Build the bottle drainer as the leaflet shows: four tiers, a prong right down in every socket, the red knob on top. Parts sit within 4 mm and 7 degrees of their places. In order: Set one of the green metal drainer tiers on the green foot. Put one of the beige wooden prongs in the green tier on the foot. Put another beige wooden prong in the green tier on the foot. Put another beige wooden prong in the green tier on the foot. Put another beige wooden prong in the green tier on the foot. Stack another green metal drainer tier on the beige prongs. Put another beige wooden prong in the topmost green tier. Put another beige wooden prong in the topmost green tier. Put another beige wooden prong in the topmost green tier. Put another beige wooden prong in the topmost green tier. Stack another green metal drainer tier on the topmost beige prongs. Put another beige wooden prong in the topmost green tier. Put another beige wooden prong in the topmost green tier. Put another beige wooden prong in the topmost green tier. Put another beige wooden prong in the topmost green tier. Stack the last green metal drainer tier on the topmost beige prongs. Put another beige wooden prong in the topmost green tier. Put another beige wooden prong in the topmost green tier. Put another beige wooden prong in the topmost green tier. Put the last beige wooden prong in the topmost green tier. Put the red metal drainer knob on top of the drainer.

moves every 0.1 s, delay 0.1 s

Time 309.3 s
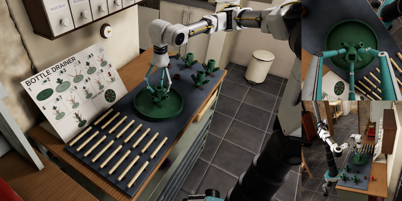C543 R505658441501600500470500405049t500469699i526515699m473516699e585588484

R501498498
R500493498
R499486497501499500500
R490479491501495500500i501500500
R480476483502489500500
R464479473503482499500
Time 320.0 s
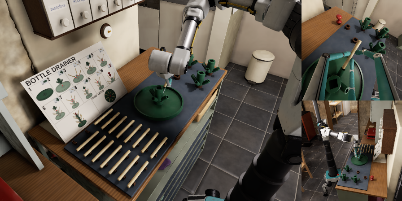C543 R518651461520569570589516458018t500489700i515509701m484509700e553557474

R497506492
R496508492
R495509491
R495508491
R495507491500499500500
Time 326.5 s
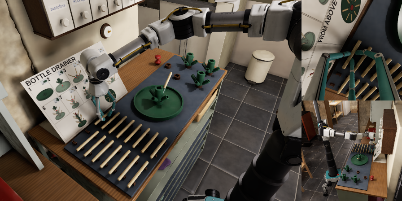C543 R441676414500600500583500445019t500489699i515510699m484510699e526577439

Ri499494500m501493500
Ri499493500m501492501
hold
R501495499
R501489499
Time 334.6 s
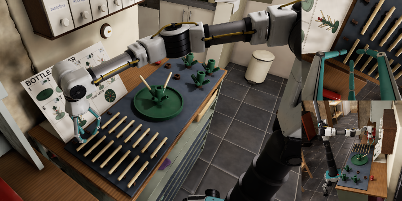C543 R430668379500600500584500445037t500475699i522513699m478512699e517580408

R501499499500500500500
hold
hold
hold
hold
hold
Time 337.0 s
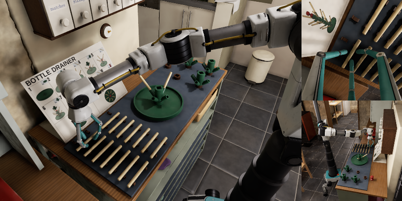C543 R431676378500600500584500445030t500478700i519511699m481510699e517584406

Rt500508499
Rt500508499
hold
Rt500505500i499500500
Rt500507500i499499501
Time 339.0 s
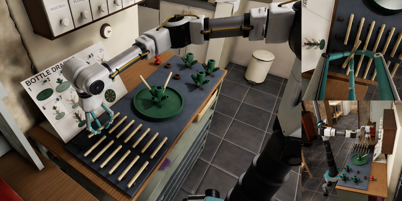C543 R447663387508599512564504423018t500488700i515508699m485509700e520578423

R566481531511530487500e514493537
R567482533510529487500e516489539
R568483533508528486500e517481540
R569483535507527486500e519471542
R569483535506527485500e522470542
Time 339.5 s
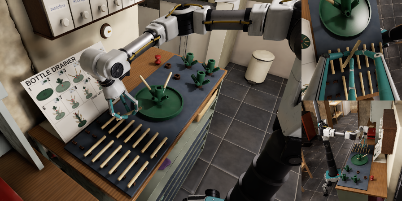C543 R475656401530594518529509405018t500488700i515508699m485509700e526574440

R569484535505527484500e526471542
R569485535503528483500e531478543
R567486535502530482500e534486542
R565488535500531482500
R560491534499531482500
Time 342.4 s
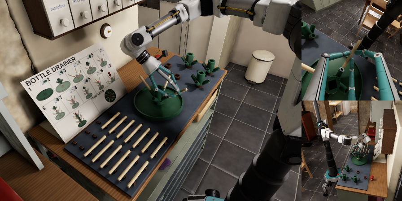C543 R524651427569569479458515411018t500488700i515508699m485509700e554567474

R496503503
R495505502
R495506503
R494508504
R493508504e494503495
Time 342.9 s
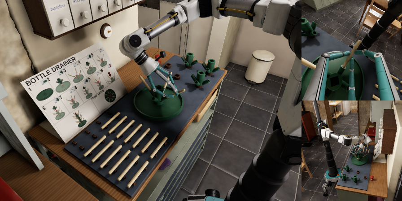C543 R522653429569569479458514410018t500488700i515508699m485509700e553568473

R493508504e492503494
R493508503
R494506503
R496505502
R497503501
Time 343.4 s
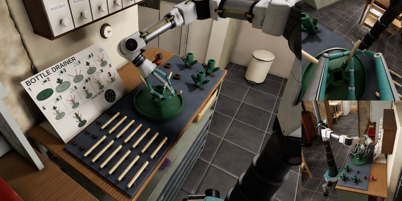C543 R519657431569569479458514410018t500488700i515508699m485509700e550569471

R499502500
hold
hold
hold
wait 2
Rt500501500i500501500m500500499
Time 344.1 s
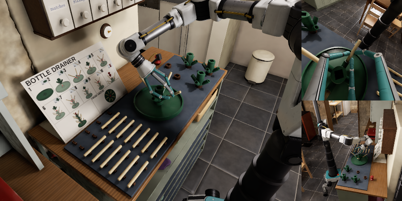C543 R518658431569569479458514410018t500488700i515508699m485509700e549570470

R500498499t500501500i499500500m499500500
R499492498500501501500t500499500i501500500m499500500
R497485496500502501500t500498500i502500500m498500501
R491480494501508504500t500498500i503501500m498501500
R483479492503515506500t500496500i503502500m497502500
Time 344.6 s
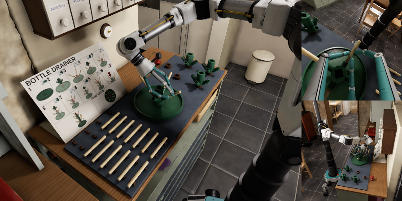C543 R517655431568570478457514411021t500486700i516509699m484509700e550569470

R473483489506524510500t500490499i507504500m493504499
R465489487508530512500t500490499m495503499e512486510
R458496485510535513500i503502500
R454500483511537513500
R450504482512537512500i499499500
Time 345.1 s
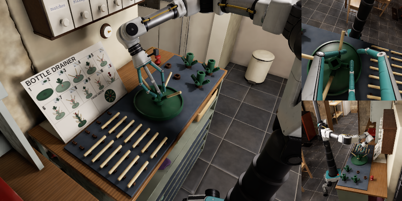C543 R503651426546581464426513434039t500474699i523513700m477513699e554564474

R447505480513537511500
R444506478515536510500e490492493
R443507477516536509500
R443508476516536507500
R444508476517536506500
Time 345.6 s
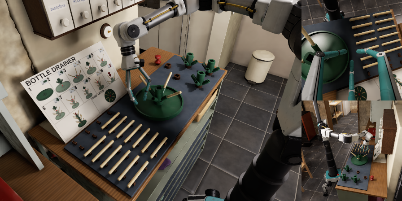C543 R478655418515593467402510482038t500474699i522512699m477513699e551561472

R446510477518537504500
R449510477519537503500e461493462
R454512479518536501500
R460513482517533500500
R469516486513526499500
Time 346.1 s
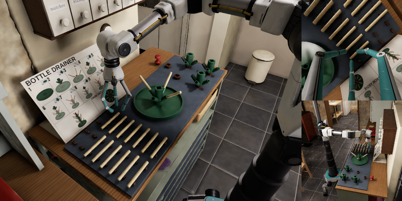C543 R456661410500599488406504534038t500474699i522512699m477513699e537559458

R479517490510519499500
R489516494506512500500
R495512497
R499507499
R500503499501501500500
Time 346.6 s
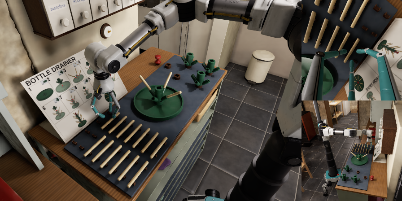C543 R448667408500600499416500555038t500474699i522512699m477513699e527562445

R501500499
hold
hold
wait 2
R501505499
R501512498
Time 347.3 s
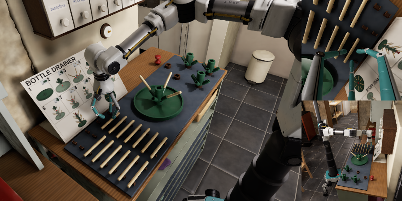C543 R448668408500600500417500555038t500474699i522512699m477513699e527562445

R501519498
R501521498e497512493
R501516498
R501511498
hold
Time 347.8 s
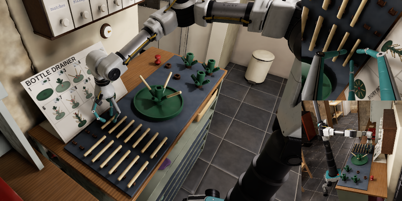C543 R448674408500600500417500555038t500474699i522512699m477513699e526566443

hold
hold
hold
Rt500505501i493496500m507496500
hold
Rt500506501
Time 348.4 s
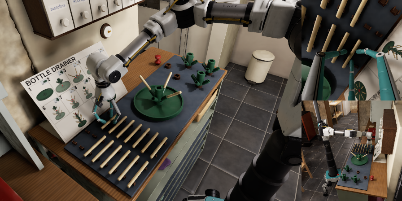C543 R448676408500600500417500555031t500477700i518510700m481511699e526567442

Rt500508500
Rt500508499
Rt500507499
Rt500505499
Rt500507499m501499500
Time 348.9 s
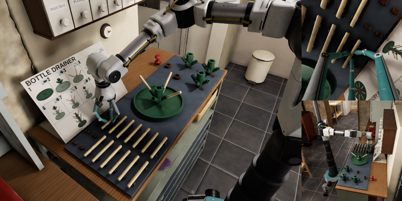C543 R448676408500600500417500555020t500487700i515509700m484510699e526567442

Rt500508499m501498501
Rt500509498m501497501
Rt500509497i501497499m502496500
Rt500509496m502495499
Rt500508497i501495500m502494498
hold
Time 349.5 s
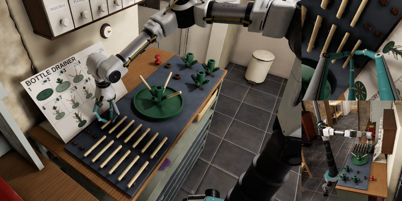C543 R448676407500600500417500555019t500489700i516510699m485510700e526567442

R500496499
R501490499
R504481500498500501500
R509471502495499502500
R520465506489499504500
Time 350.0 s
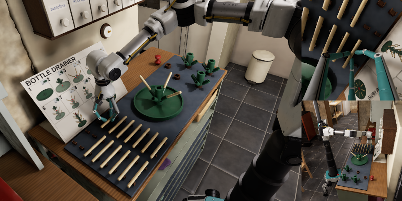C543 R448673408499600499417500555019t500489700i516509700m485509700e526565444

R533463512482499506500e546485561
R547464517476499508500
R558464520472498509500
R564466521470497510500
R566467522469496511500e596507561
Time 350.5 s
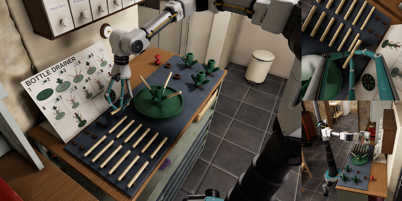C543 R463658412490595471415507553019t500489700i516509700m485509700e546560468

R563473521470496511500
R557480519471496510500
R546490517476496508500
R533499516482496506500
R522505513489497504500
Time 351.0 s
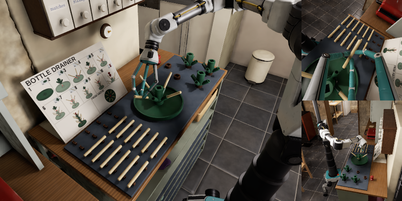C543 R486648419480575437411514544019t500489700i516509700m485509700e582564488

R513507509
R507505505
R504502502499500500500
R502500500
hold
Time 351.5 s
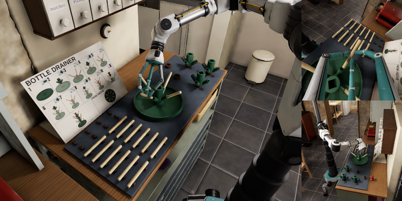C543 R490650422479569431410514541019t500489700i516509700m485509700e589566490

hold
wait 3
R502501499500500499500
R503503500500501499500
R504504501
R504505503
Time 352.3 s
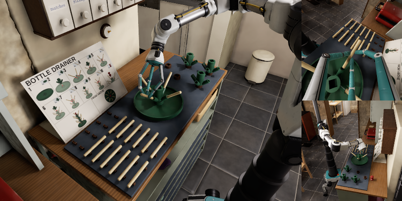C543 R491651422480569431410515542019t500489700i516509700m485509700e589567490

R505505504
R505507505
R506508506
R507508506
R507508506
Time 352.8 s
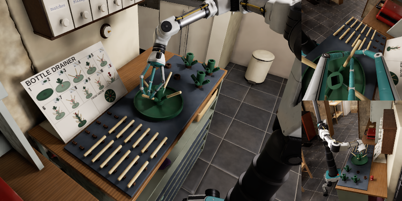C543 R492654425479569431411515542019t500489700i516509700m485509700e591567490

R506508506
R505506505
R504505504
R503503503
hold
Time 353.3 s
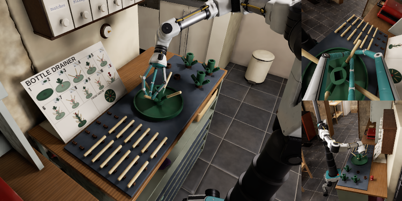C543 R494658427479569431411515542019t500489700i516509700m485509700e592568490

hold
hold
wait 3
Rt500501500i499500500m499500500
R501498499t500501500i499500500m500500501
R501492500t500499500i501500500m499500500
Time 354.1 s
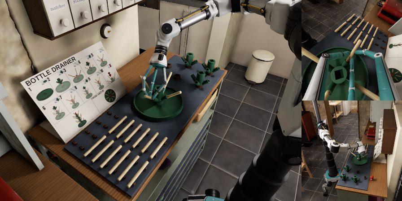C543 R495658428479569431411515542019t500488700i516510700m485510700e592569490

R501484502501500499500t500499500i502500500m498500500
R505474511503499499500t500498500i503501500e508488502
R510468521506499498500t500497500i503501500m497501500
R520465536509498497500t500489499i507504499m493504499
R529466547512497495500t500489499
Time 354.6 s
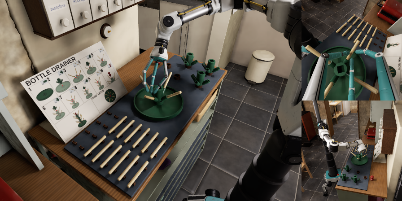C543 R496650433481572433410515542026t500484700i519511700m482511700e595565491

R536469557514497495500i503502500m497502500
R540474562515496494500i499499500
R541480565515496495500i498499500m501499500
R542486566515496495500
R543492567515496496500
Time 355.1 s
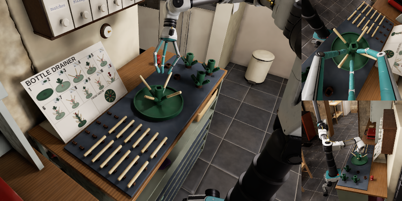C543 R511641458488585448409513541039t500474699i523513700m478513699e609560492

R544496568514496496500
R544499568514496496500
R544501567514496496500
R543503567515496497500
R544504566515495497500
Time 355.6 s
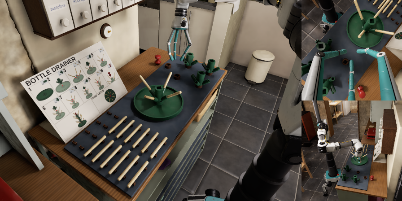C543 R529641488495594465408509538038t500474699i523513700m478513699e621559492

R544504567516495498500
R544505565517494498500e522501496
R541506561518494498500
R537507555518494498500
R529510543515495499500
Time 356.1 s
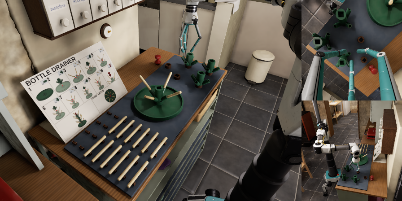C543 R546644517499599487405503532038t500474699i523513700m478513699e631559490

R521512531512496499500
R513513517
R507511508
R503506502502500500500
hold
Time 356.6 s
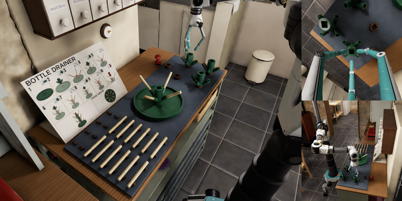C543 R553649529500600499404501528038t500474699i523513700m478513699e635558489

R501500498
R501499498
hold
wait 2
R501503498t500494500i505503500m495503500
R500509498t500493500m494503500
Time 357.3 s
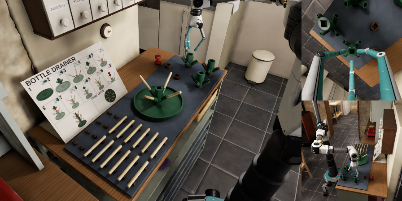C543 R553649529500600500404500529039t500474699i523513700m478513699e635558489

R500518498500499500500m495503500
R500524498i502501500
R500524498
R501521498
R501514498
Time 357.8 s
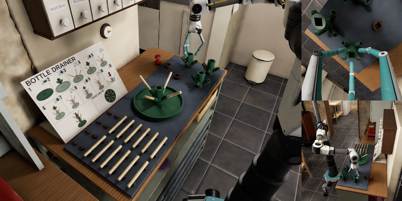C543 R553658529501600500404501528052t500467699i528516700m472516699e633559489

R501507498
R501503498
hold
hold
hold
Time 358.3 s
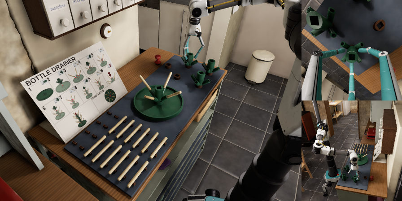C543 R553661529500600500404500528052t500467699i528516700m472516699e632559490

Rt500503500i497499500m502499500
Rt500505500i495497500m504498500
Rt500505500
Rt500505500i496497500m504498500
Rt500505500i496497500m504497500
Rt500505500i495497500m504497500
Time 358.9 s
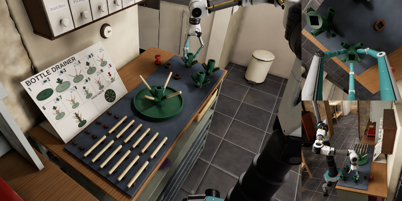C543 R553661529500600500404500528039t500474699i523513700m477514699e632559490

Rt500501500i498499500m501499500
Rt500508497i489494496m510494496
Rt500516495i479488492m520488493
Rt500521493i473485489m526485490
hold
Ri474485490
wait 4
R500497499
hold
hold
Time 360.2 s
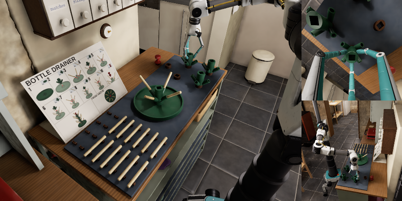C543 R553661529500600500404500528034t500477698i520512699m479513699e632559490

R501497498
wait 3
R501495498e499497501
R501488498e496486501
R501479498e495473501
R500473498e493465501
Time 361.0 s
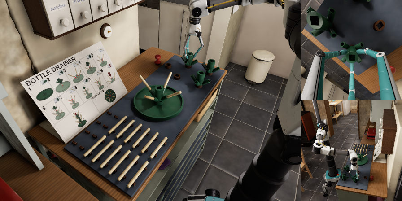C543 R553660529500600500404500528034t500477698i520512699m479513699e633558490

R501472498
R500477498e495474501
Rt500519494i474484489m526486490
hold
hold
